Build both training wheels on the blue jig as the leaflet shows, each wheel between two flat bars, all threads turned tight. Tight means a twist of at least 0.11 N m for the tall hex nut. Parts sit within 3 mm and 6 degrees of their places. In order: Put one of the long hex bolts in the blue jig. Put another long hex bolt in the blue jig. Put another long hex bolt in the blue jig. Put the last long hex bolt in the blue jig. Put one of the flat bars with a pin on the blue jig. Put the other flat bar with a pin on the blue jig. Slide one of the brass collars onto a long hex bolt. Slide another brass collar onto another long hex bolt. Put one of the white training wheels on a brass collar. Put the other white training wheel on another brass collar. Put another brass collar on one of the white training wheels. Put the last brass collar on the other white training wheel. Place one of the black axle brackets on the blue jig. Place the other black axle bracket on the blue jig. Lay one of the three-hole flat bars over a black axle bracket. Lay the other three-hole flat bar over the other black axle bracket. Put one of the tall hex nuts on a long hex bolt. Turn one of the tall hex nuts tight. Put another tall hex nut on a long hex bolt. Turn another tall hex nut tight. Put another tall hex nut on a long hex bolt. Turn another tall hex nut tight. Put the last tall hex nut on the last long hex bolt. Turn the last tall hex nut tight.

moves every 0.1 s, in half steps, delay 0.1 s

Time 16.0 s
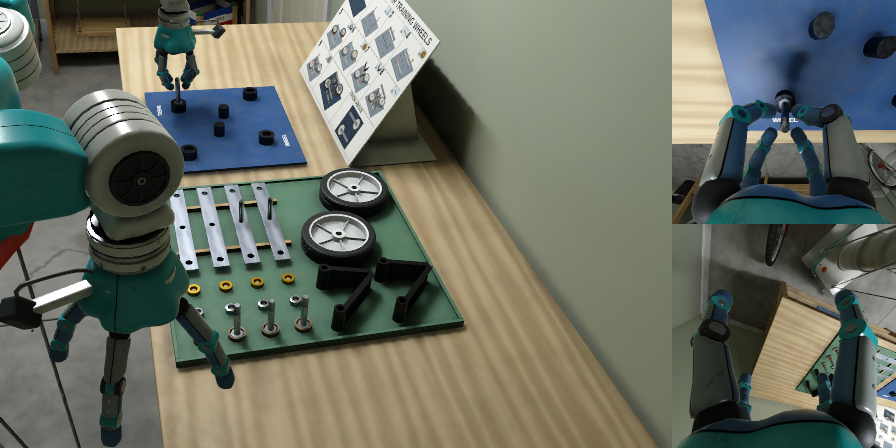C538 R466625357500600500512500599126t500427623i572500623m500572623r428500623e403569322 L431688602501600501586499449027t500520623i521500623m500480623r479500623e372605570

L501460492t500501500i501500500m500499500r499500500
L507450470
L515452446e480494493
L523464423e486496495
L528476407e495494496
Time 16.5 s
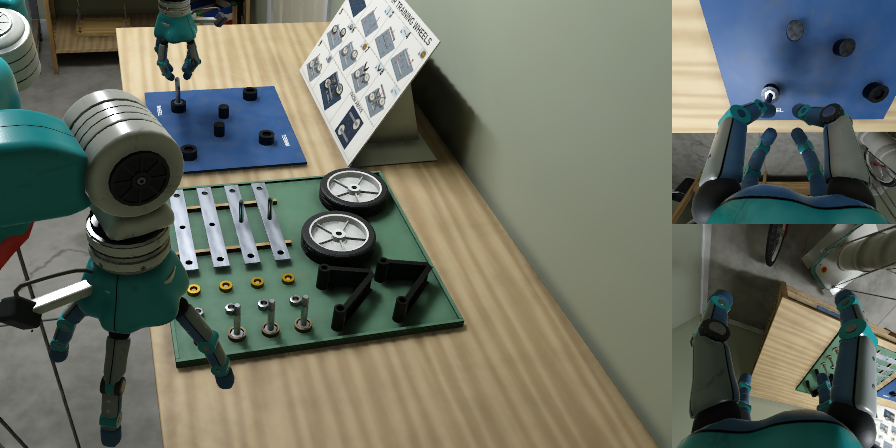C538 R466626357500600500512500599126t500427623i572500623m500572623r428500623e403569322 L433678594501600501586500449029t500521623i521500623m500479623r479500623e368603569

L529488398e504492499
L531494397e515496504
L532496399e525498506
L529498398e535500506
L529498398e540500507
